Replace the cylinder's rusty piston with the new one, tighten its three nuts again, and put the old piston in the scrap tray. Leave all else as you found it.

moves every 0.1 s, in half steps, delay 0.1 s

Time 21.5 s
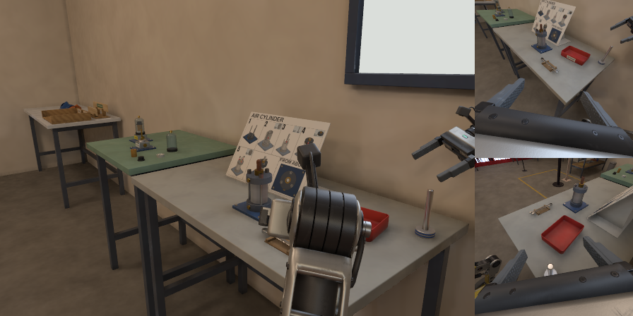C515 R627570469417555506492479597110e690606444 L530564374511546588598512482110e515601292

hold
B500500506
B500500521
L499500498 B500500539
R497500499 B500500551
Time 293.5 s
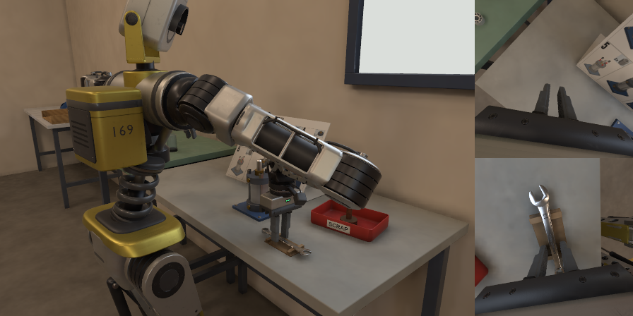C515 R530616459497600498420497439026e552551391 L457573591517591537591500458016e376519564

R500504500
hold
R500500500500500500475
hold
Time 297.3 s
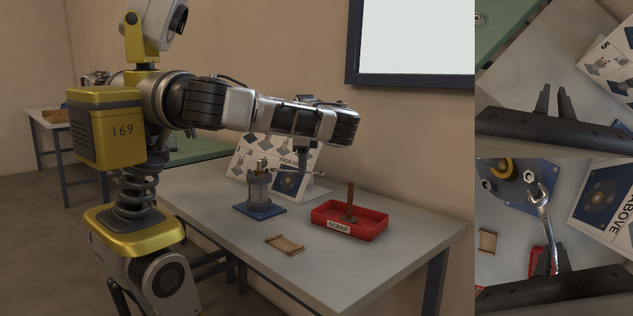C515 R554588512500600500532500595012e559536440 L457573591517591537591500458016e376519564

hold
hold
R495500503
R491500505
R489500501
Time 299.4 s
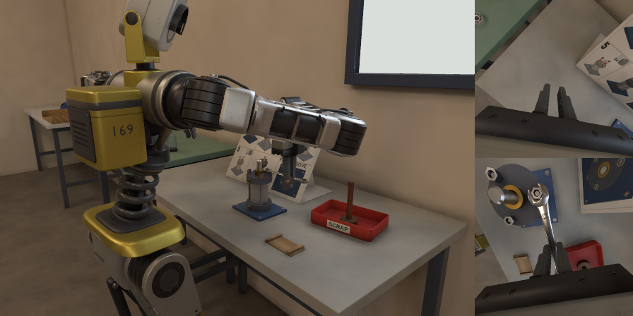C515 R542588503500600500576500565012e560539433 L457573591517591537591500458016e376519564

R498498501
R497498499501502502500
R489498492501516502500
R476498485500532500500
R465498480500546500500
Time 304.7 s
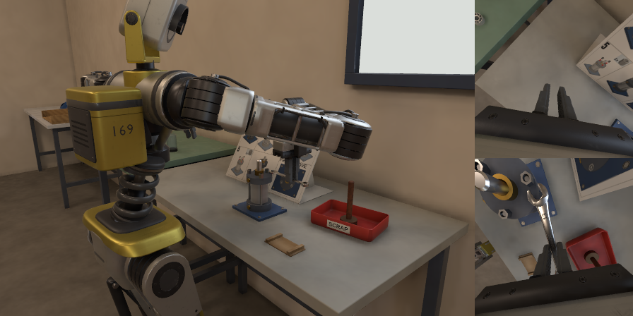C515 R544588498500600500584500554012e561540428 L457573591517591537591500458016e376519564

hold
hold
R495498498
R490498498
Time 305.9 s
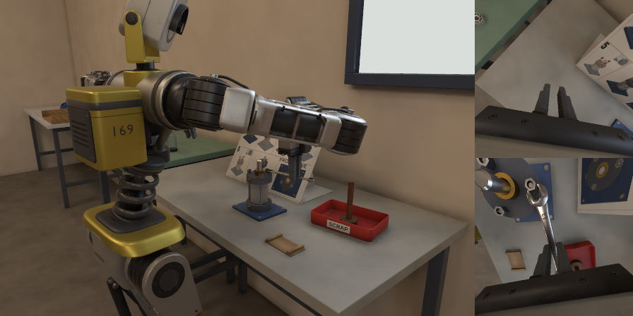C515 R547588503501600499569500572012e560538434 L457572591517591537591500458016e376519564

R505498527503474501500
R500498521503480501500
R491498514
R489498506502496499500
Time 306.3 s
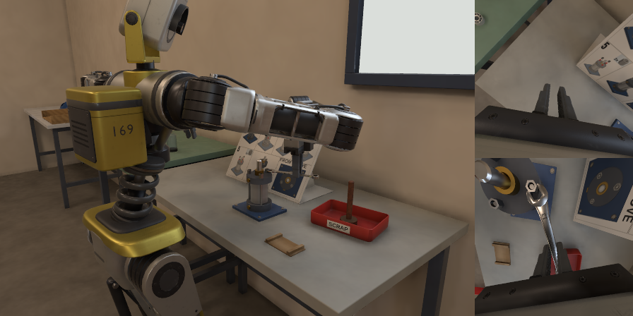C515 R549588509500600499550501587012e559537438 L457573591517591537591500458016e376519564

R491500505502494499500
R494500505500492500500
R497500504500494500500
hold
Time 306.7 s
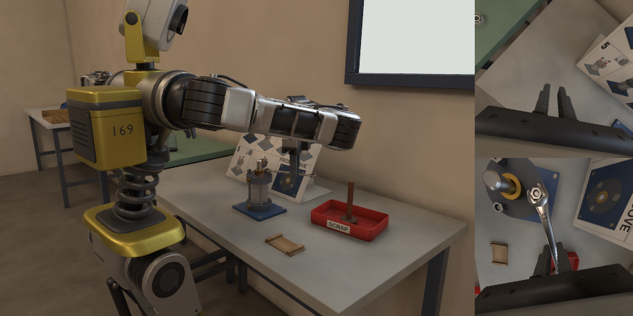C515 R548588510501600500546500589012e559537439 L457573591517591537591500458016e376519564

hold
R496500500498500501500
R495500494498506501500
R485500481501522502500
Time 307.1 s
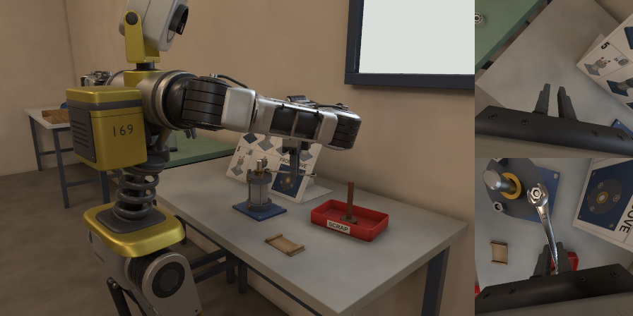C515 R548588510501600500545500589012e559537439 L457573591517591537591500458016e376519564

R476500467501538502500
R462500457499556503500
R450500452497570504500
R438500456497574504500
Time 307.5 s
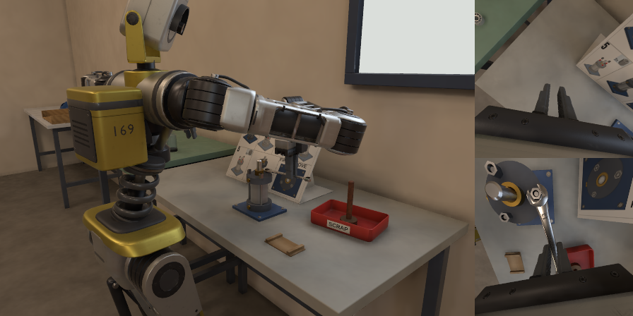C515 R543588504502600501572498569012e560539434 L457573591517591537591500458016e376519564

R434500465497572504500
R441500474498556505500
R454500486498538505500
R476500492
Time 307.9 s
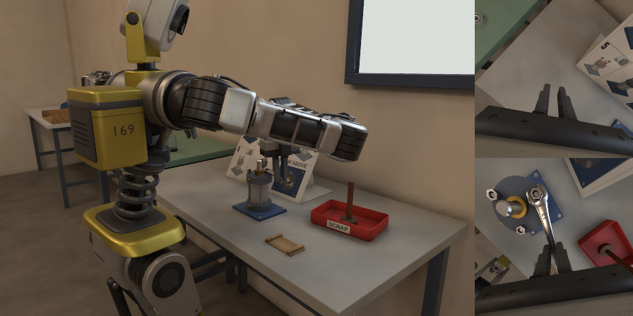C515 R534588498503600501596497529013e560542431 L457573591517591537591500458016e376519564

R493500499498502505500
R497500499
hold
hold
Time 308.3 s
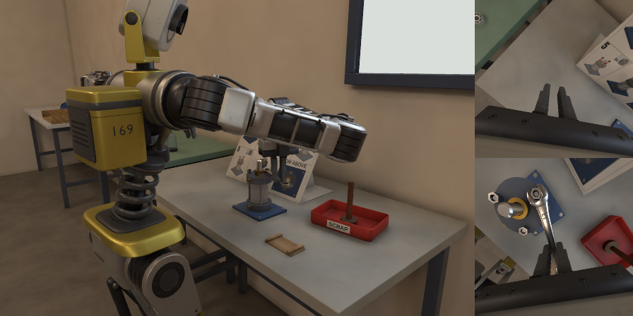C515 R533588498501600500597499526012e559542431 L457573591517591537591500458016e376519564

hold
R492500497499504503500
R487500498499506503500
R482500496499508503500
R478500496499510503500
R475500495499510503500
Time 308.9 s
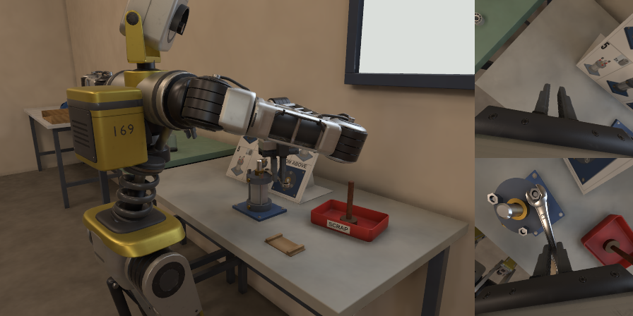C515 R533588498501600500597499524013e559542431 L457573591517591537591500458016e376519564

R472500494499508503500
R470500495497510504500
R470500495498512505500
R469500496498512505500
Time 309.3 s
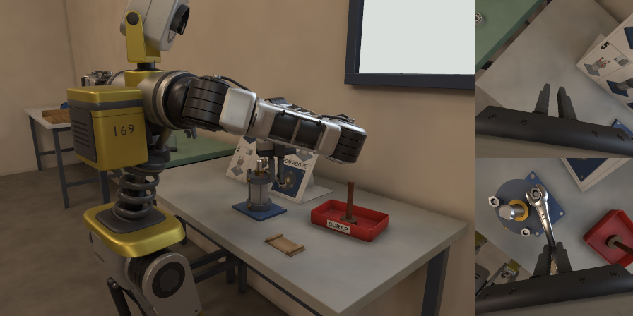C515 R531588497503600500599497517013e559543432 L457573591517591537591500458016e376519564

R470500498498512505500
R470500498499512507500
R468500499499512507500
R468500499500512504500
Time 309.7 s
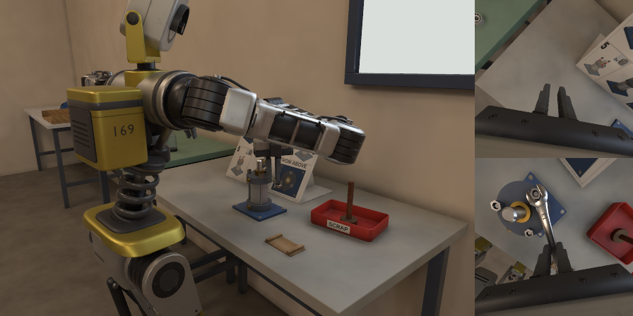C515 R529588497503600500600497508013e559544433 L457573591517591537591500458016e376519564

R469500501500512504500
R471500501
hold
R478500500499500507500
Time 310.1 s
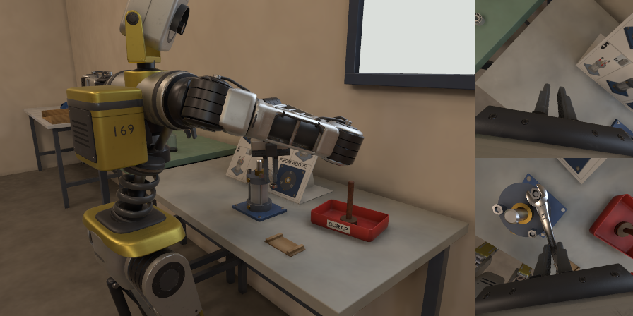C515 R528588497503600500600497500013e558544434 L457573591517591537591500458016e376519564

hold
hold
R485500501501496506500
R494500501501492506500
R502500499500490504500
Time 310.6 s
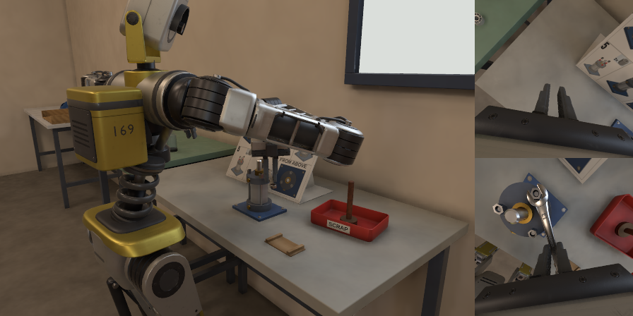C515 R528588497502600500600498501013e558544433 L457573591517591537591500458016e376519564

R509500500499488503500
hold
hold
hold
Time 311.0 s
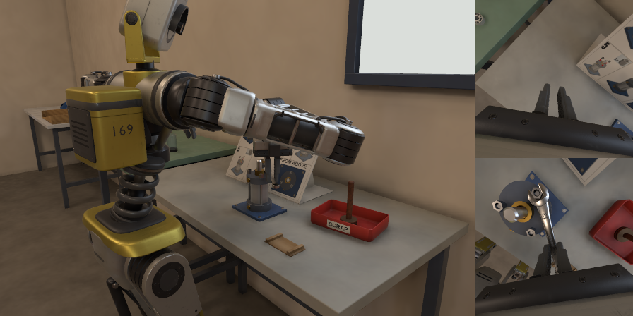C515 R529588497500600500600500507012e559544432 L457573591517591537591500458016e376519564

R502500499
R504500498
R504500495
R505498493
R504498491
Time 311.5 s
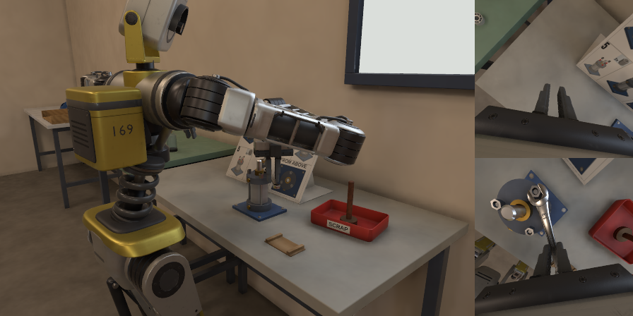C515 R529588496500600500600500507012e559544431 L457573591517591537591500458016e376519564

R503500489
R505500488
R503500489
hold
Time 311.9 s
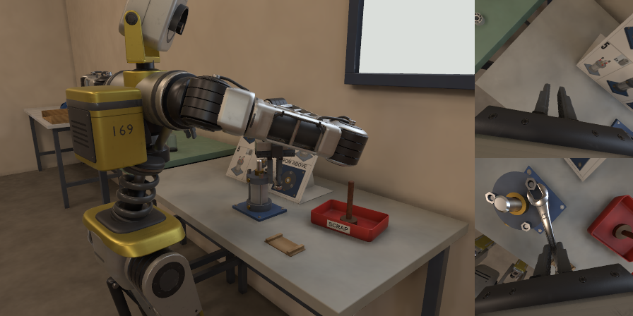C515 R530588494500600500600500507012e559544429 L457573591517591537591500458016e376519564

hold
R500500500
R502500495501498502500
R504500491
R503500492
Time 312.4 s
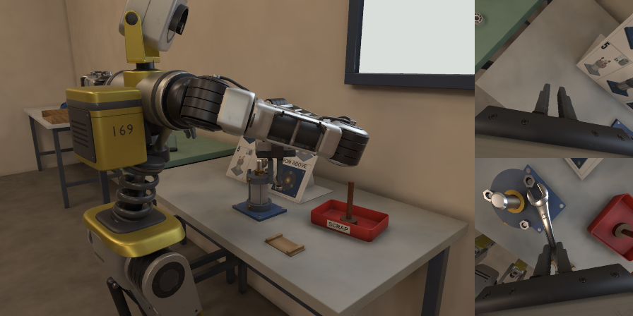C515 R530588493500600500600500507012e560543428 L457573591517591537591500458016e376519564

R503500494
R511500499500492500500
R521500505500482500500
R534498514500468500500
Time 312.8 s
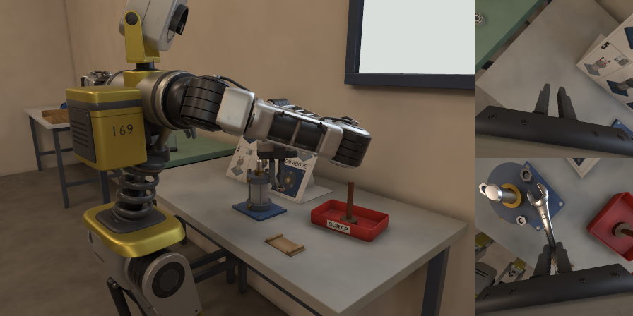C515 R532588491499600500599501510012e560543426 L457573591517591537591500458016e376519564

R544498520502454499500
R546500523502450499500
R541500522500452500500
R527500517500464500500
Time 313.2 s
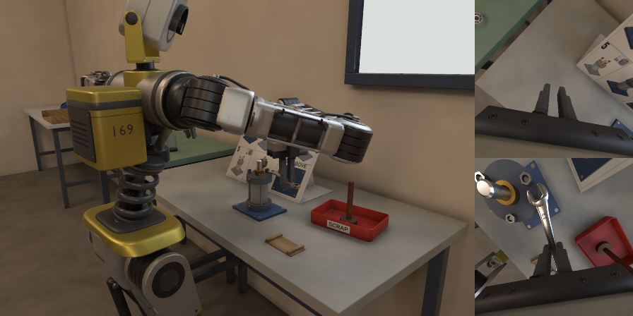C515 R540588495499600500592500539012e561541426 L457573591517591537591500458016e376519564

R515498510502478499500
R505498506502490499500
hold
R500500500
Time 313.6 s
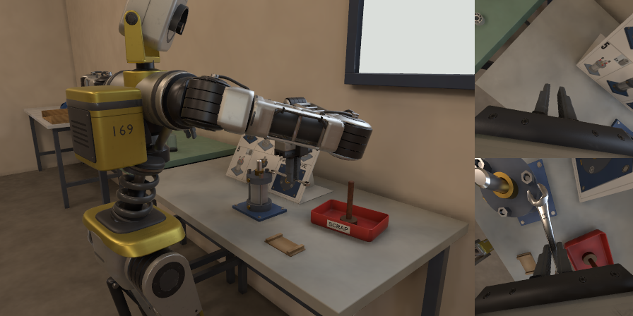C515 R544588498500600500583500556012e561540428 L457573591517591537591500458016e376519564

hold
hold
R496500500500498500500
R492500502
R492500506
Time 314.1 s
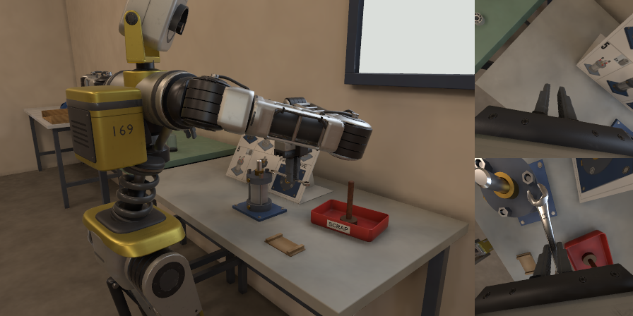C515 R544588498500600501582500557012e561540428 L457573591517591537591500458016e376519564

R498500513498498501500
R508500520500484500500
R517500527500470500500
R521498532502466499500
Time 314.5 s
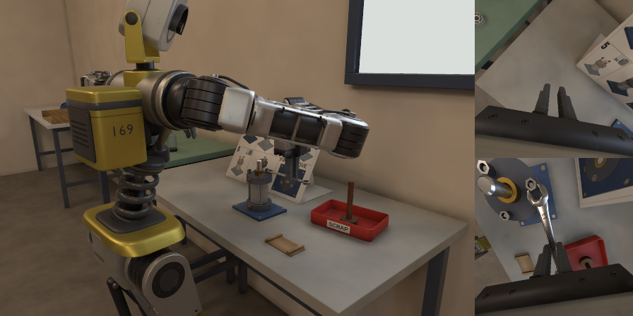C515 R544588501499600500577501564012e560540430 L457573591517591537591500458016e376519564

R519498533502466499500
R517498532503466501500
R512498532503468501500
R505498527503474501500
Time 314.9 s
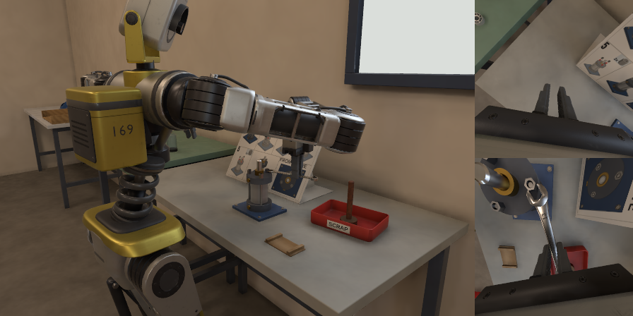C515 R549588506499600499557501582012e560538435 L457573591517591537591500458016e376519564

R500498521503480501500
R490498512503488501500
R488500504
R490500503500496500500
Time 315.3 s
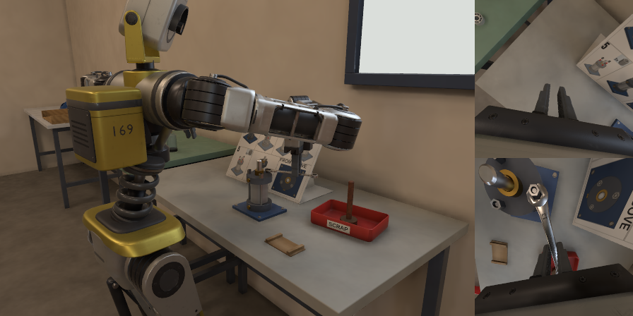C515 R548588510499600500546500589012e559538438 L457573591517591537591500458016e376519564

R496500505500492500500
R498500505500492500500
hold
hold
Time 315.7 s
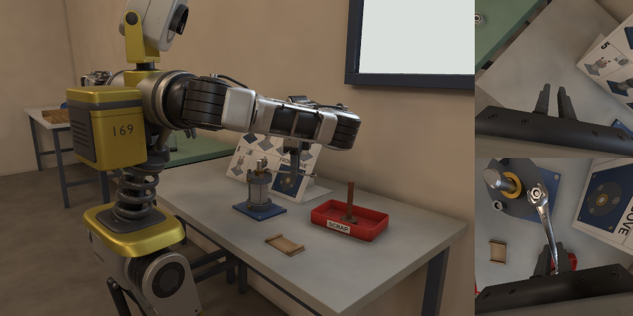C515 R548588511499600500542500591012e559538439 L457573591517591537591500458016e376519564

hold
R496500497500502500500
R495500494500506500500
R494500489500506500500
R492500489498506501500
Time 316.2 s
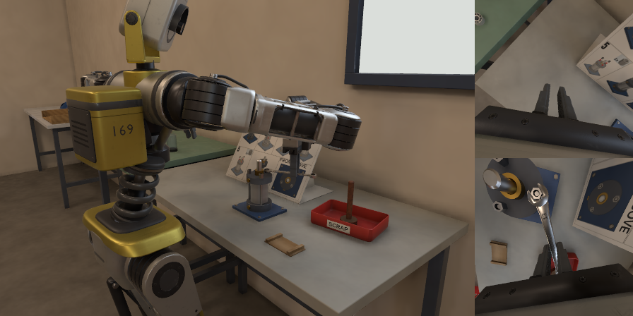C515 R548588510500600500545500589012e559538439 L457573591517591537591500458016e376519564

R491500487498506501500
R490500485499504503500
R488500481497506504500
R484500479496508502500
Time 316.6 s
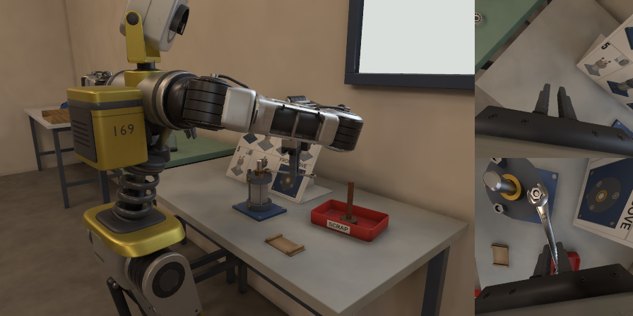C515 R547588509501600502549498587012e559538437 L457573592517591537591500458016e376519564

R483500475495510503500
R482500474495512503500
R482500474494512505500
R480500474494512505500
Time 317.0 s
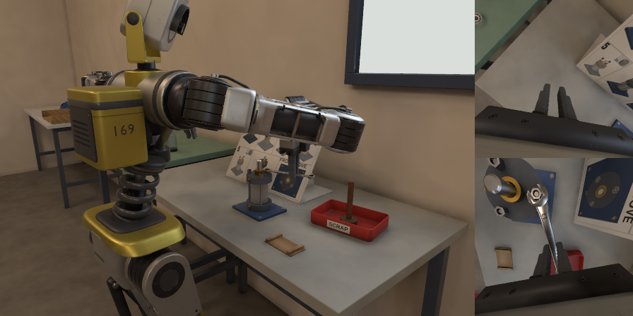C515 R546588508501600503555497583013e560538436 L457573592517591537591500458016e376519564

R479502473494512505500
R477502474496514505500
R477502474496514505500
R478502475494512505500
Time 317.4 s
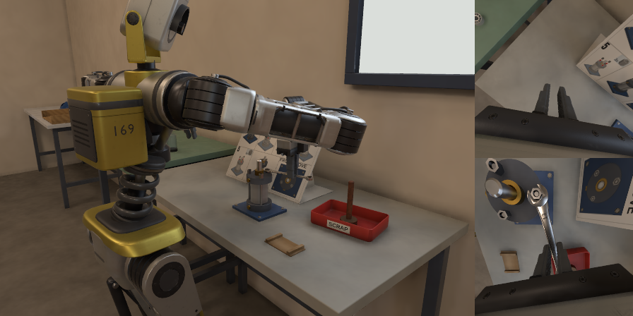C515 R545588506501600503562497578013e560539434 L457573592517591537591500458016e376519564

R476502476494512505500
R475502475494512505500
R474502475494512505500
R474502475494512505500
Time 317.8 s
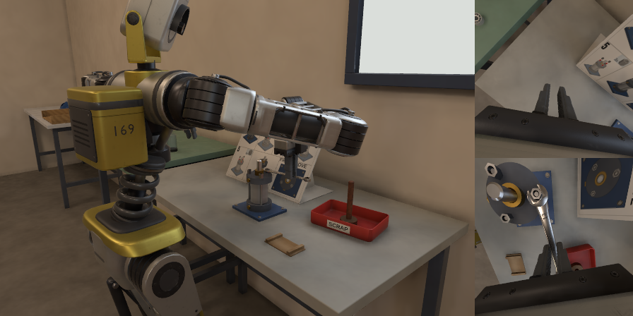C515 R544588504502600503570497571013e560539433 L457573592517591537591500458016e376519564

R472502476494512505500
R471502475494514505500
R468502474492516506500
R495496496500500500500
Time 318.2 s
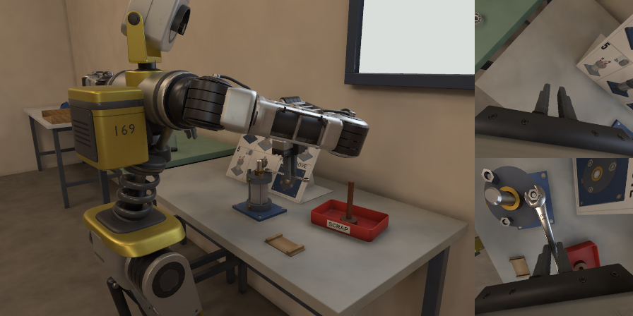C515 R543588504503600504576495565014e560540432 L457573592517592537591500458016e376519564

R495496496500494500500
R495496496
hold
hold
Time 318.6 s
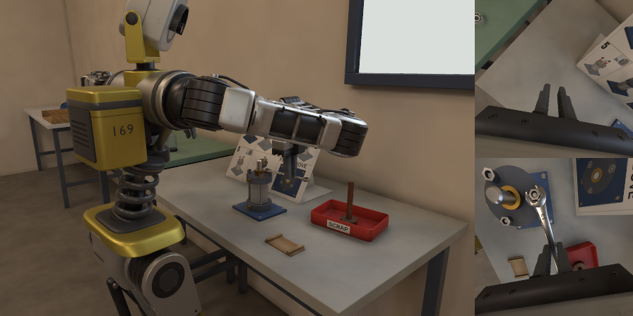C515 R543588504504600505574494567013e560539432 L457573591517591537591500458016e376519564

hold
hold
R496498497496496505500
R500498500494490505500
R502500504494486505500
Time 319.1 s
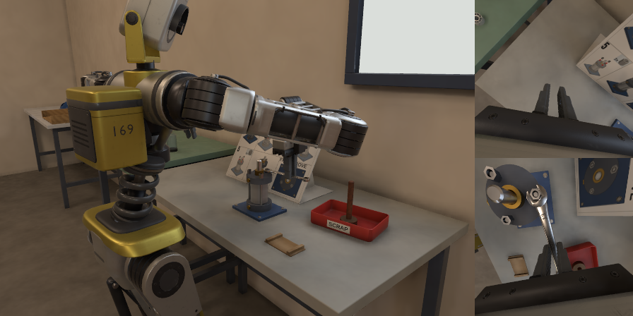C515 R543588504502600503572496569013e560539432 L457573591517591537591500458016e376519564

R505500504494484505500
R502500504495488503500
hold
hold
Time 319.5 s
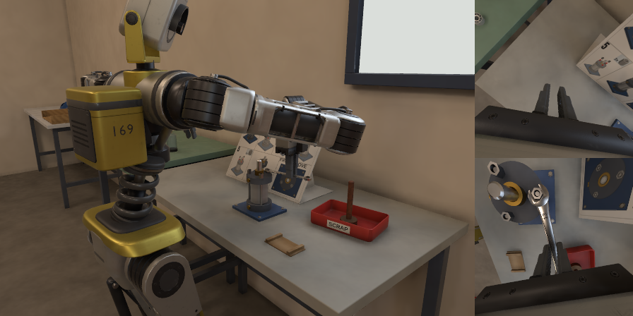C515 R544588505500600499567501575012e560539435 L457573591517591537591500458016e376519564

hold
R499502498
R501504497500500500500
R504504495
R509502495
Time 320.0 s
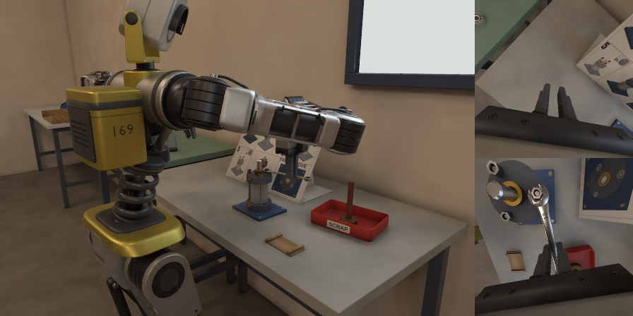C515 R544588505500600500567500574012e560539434 L457573591517591537591500458016e376519564

R511500494500498500500
R511500494
R510498493
R508498494
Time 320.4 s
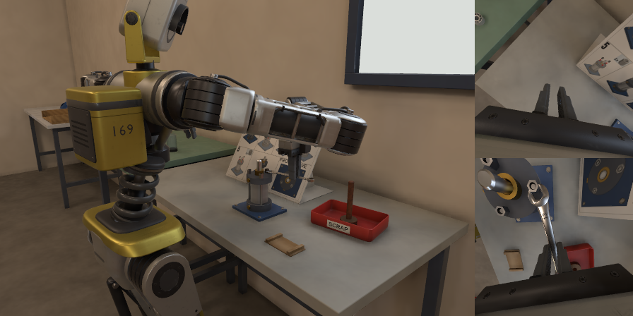C515 R546588504500600500566500575012e560539433 L457573591517591537591500458016e376519564

hold
R500500500
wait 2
R504500498
R508498498
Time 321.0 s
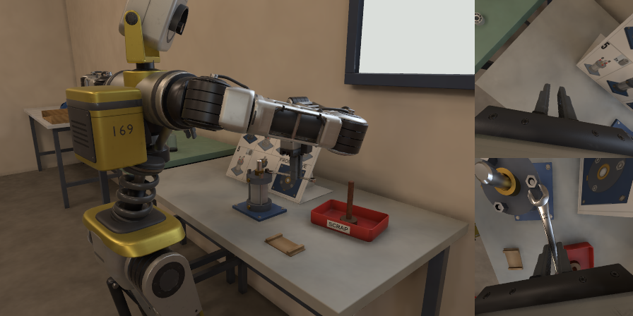C515 R547588503500600500566500575012e560539432 L457573591517591537591500458016e376519564

R510498497500502500500
R508498498
R507500496502496499500
R508500494502488499500
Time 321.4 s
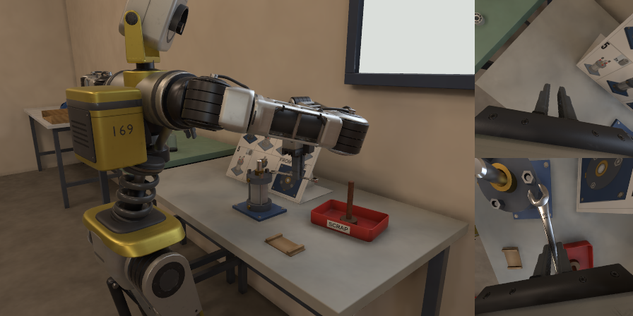C515 R549588502500600500567500574012e561538432 L457573591517591537591500458016e376519564

R506500490500478500500
R501500488500468500500
R496500488500462500500
R493498490500462500500
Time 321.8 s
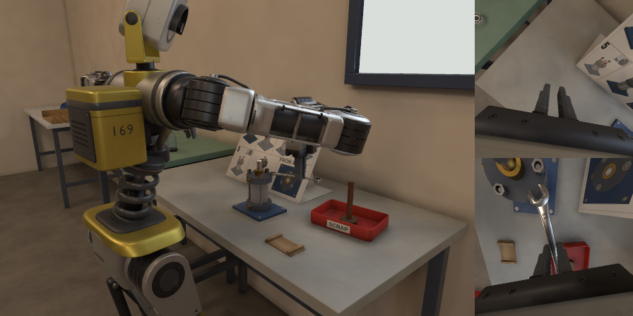C515 R550588501500600500554500584012e561538429 L457573591517591537591500458016e376519564

R493498495500470500500
R493500499500482500500
R494500501500492500500
R496500502500496500500
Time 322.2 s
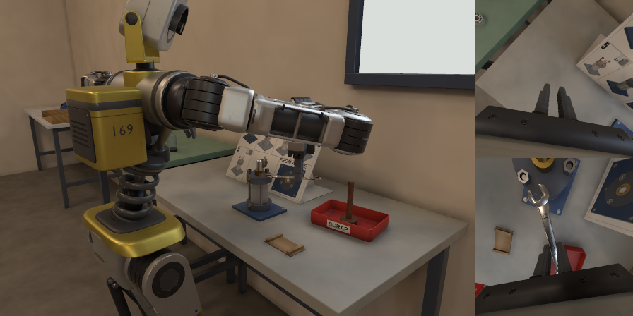C515 R549588499500600500534500594012e561537428 L457573591517591537591500458016e376519564

hold
hold
R495498498
R491498496
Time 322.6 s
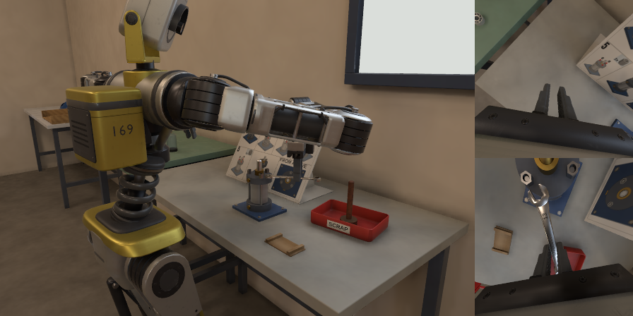C515 R548588499500600500533500595012e561537428 L457573591517591537591500458016e376519564

R490500498
R492500506500498500500
R493500522500484500500
R497498533500472500500
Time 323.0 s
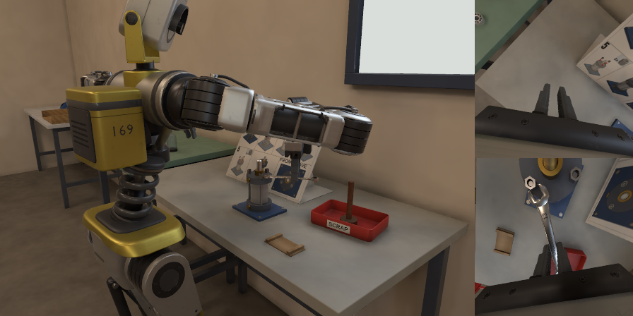C515 R546588499500600500532500595012e561538429 L457573591517591537591500458016e376519564

R498498539501466502500
R496500540501464502500
R493498538501466502500
R489498535503468501500
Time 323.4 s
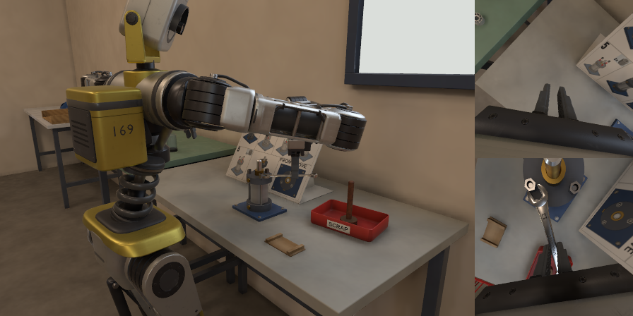C515 R547588506501600499508501600012e560537436 L457573591517591537591500458016e376519564

R487498527504472503500
R483500516502480504500
R485500506501490502500
R487500498500496500500
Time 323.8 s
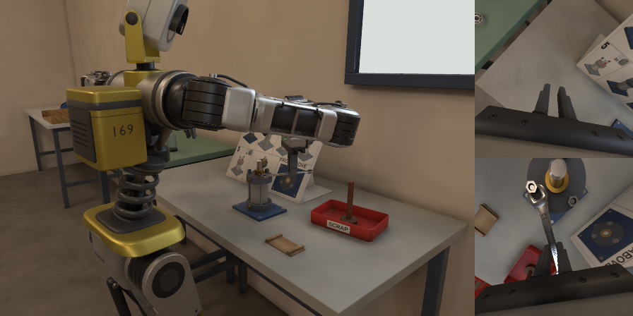C515 R545588511500600500486500599012e559536440 L457573591517591537591500458016e376519564

R487500498500494500500
R492498502500492500500
hold
R496500500
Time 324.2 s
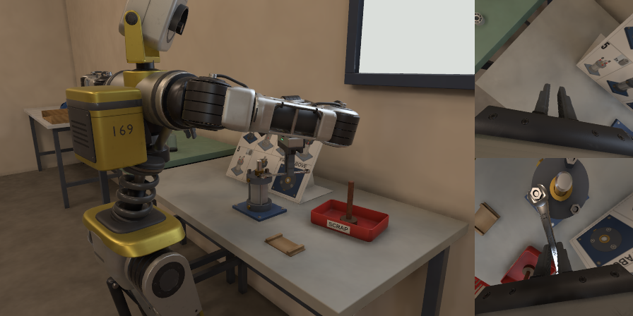C515 R544588511501600500481500598012e559536441 L457573591517591537591500458016e376519564

hold
hold
R496500497499500503500
R497500495499506503500
R500500482501522502500
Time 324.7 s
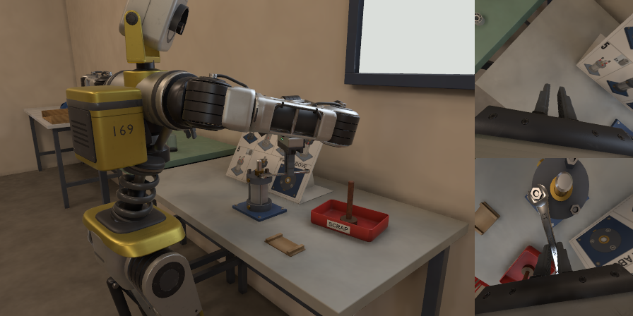C515 R544588511500600500481500598012e559536441 L457573591517591537591500458016e376519564

R501498468500538500500
R499498460498546501500
R495500455498548501500
R486500448498558501500
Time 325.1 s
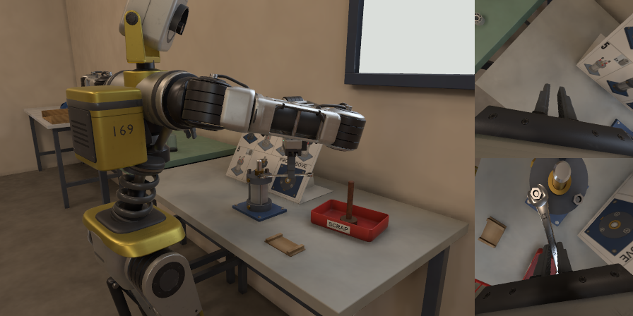C515 R544588505501600501509499600012e560537435 L457573591517591537591500458016e376519564

R478500441498568501500
R468498440497572504500
R460500442497574504500
R450500447497574504500
